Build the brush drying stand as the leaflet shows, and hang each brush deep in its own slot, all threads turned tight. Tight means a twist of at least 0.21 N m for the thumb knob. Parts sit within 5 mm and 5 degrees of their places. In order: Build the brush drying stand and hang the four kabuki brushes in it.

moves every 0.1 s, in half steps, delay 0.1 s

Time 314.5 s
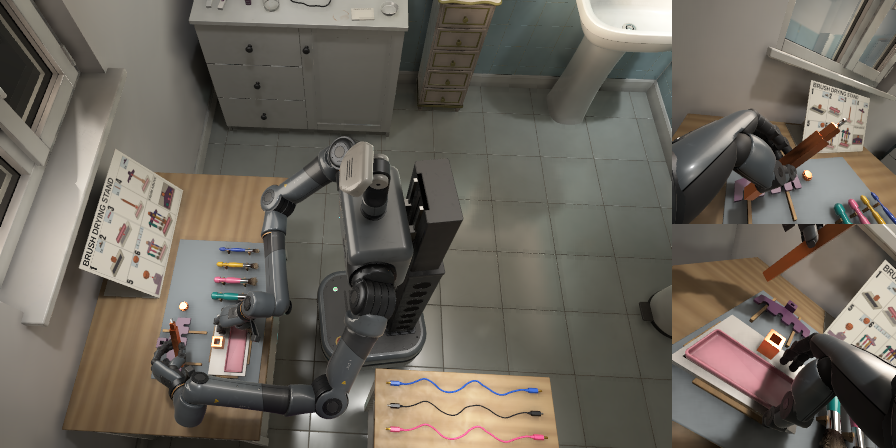C565 R416889345504600495400504508072t516503624i528590625m506592625r487541561e451847436 L381852323506555583600500493013t517469623i525440625m506440624r487458557e491846287

R463448520501494503500t500509500i499492500m500489500r500500505 L534502513522500498500
R437456531501488503500t500511500i499489500m500488500 L542502515527500497500
R416476538501486503500t500511500i499489500m500488500 L546502517529500494500e546526503
R408496540503486502500t500501500i500500499m500499500 L546504517531500495500e547526506
R406502541503484502500t501506499i500498499m500496499r500500498 L546506517530500496500
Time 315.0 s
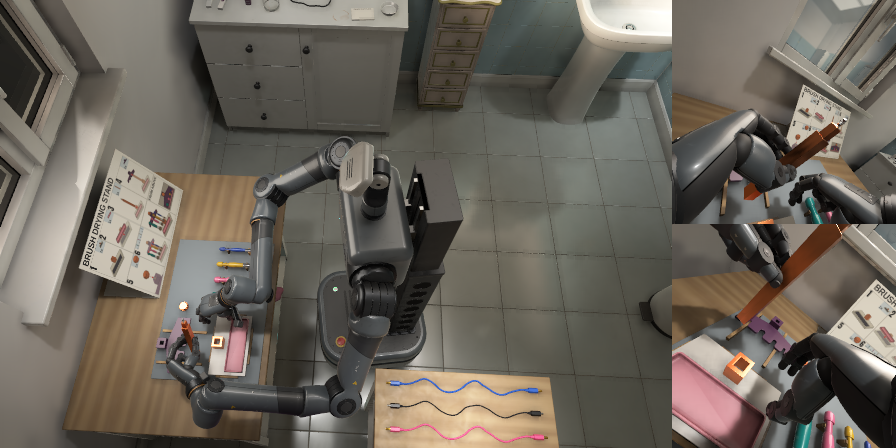C565 R400879352502600496400502499048t517514624i526578625m506579625r487540567e446841442 L392852327507535594600498493013t517469623i525440625m506440624r487458557e500852288

R408502540502484504500t500501500i500498500m500497500r500499500 L545510514530500496500
R410506541502484504500t500503500m500496500r500500501 L539518513525500496500
R411508539502486504500t500504500m500498500r500500501e487476518 L529526510520500497500
R425516531501488503500t501512498i500495499m500495498r500500498 L517528507512502500500
R443526523501492503500t500501500i500499500m500500499r500500499 L507526504505502499500
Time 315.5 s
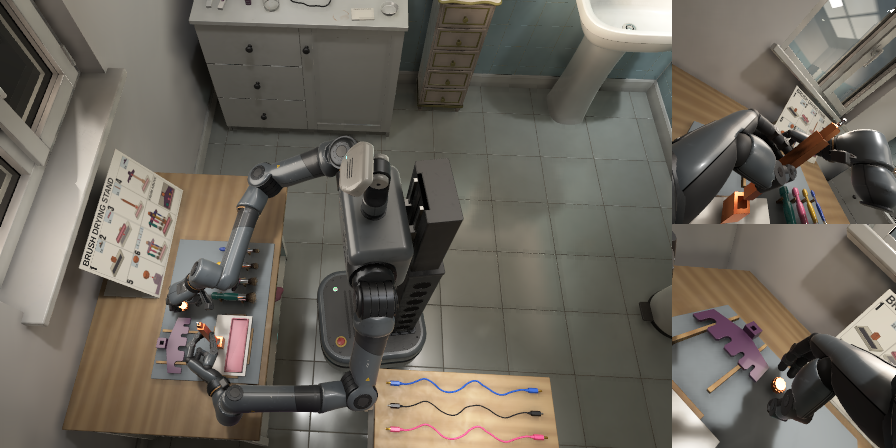C565 R376880363501600500401501485041t517518624i526577625m506576625r487540567e442835448 L402856331508512599600497493013t517469623i525440625m506440624r487458557e511860292

R467530513499496502500m500501500r500500501 L503516502
R487528506500498500500r500500501
R498516503t500497500i500501500m500501501r500500501
hold
hold
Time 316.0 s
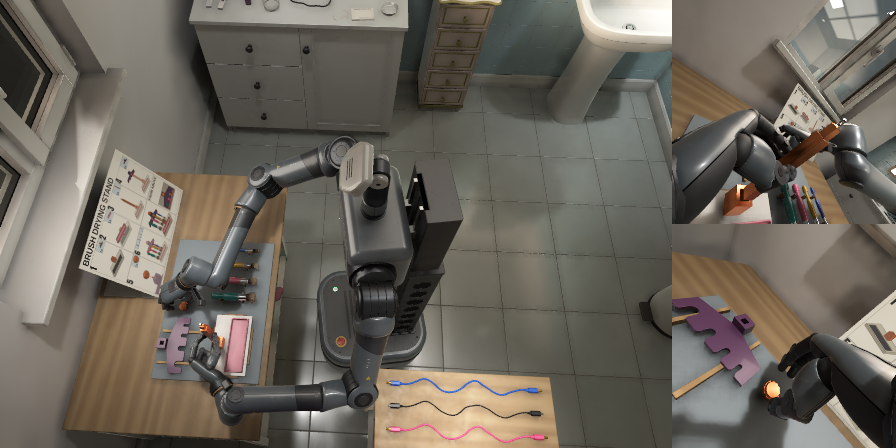C565 R369887366500600500402500481041t517518623i526576625m506576625r487540567e442835448 L403859331508511599600497492013t517469623i525440625m506440624r487458557e512861294

hold
L500500500500498500500
L500502500499492502500
L500506500499492502500t503483495r500499499
L500508500
L500510500
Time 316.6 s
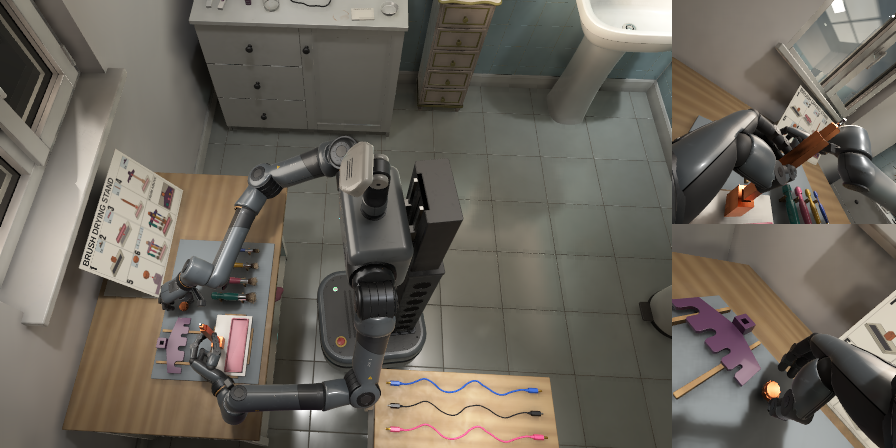C565 R369887366500600500402500481042t517518623i526576625m506576625r487540567e442835448 L402860331505511599600497496013t517469623i525440625m506440624r486458557e514862294

L500512500
L502512501
L502512501
L500510500
L500510500
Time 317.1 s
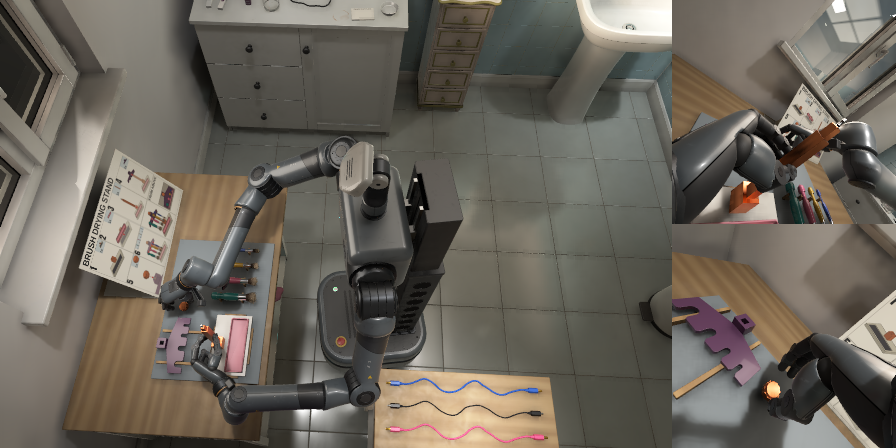C565 R369887366500600500402500481042t517518623i526576625m506576625r487540567e442835448 L402863331504511599600497496013t517469623i525440625m506440624r486457556e514863295

L502510501
L502510501
L500512500
L500510500
L502510501
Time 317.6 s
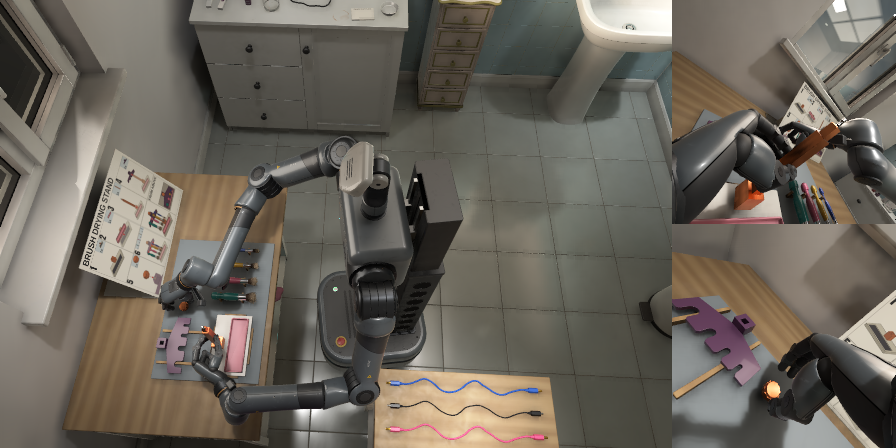C565 R369887366500600500402500481042t517518623i526576625m506576625r487540567e442835448 L402866331504511599600497496013t517469623i525440625m506440624r486457556e513863296

L502510501
L500512500
L500510500
L502510501
L502506501
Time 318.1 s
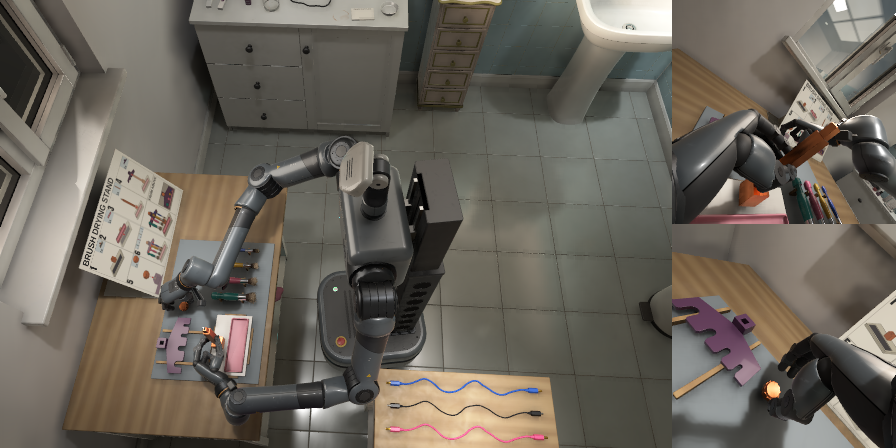C565 R369887366500600500402500481042t517518623i526576625m506576625r487540567e442835448 L402869331504511599600497496013t517469623i525440625m506440624r486457556e513864297

hold
hold
R500514500 L498502499t502487496i499507497m500507497
R501526498499498502500 L499502497t501495499i500503499m500503499
R501530498 Lt500501500i500499500m500499500
R500528500t500503500i500497500m500497500 L499500497t500501500i500499500
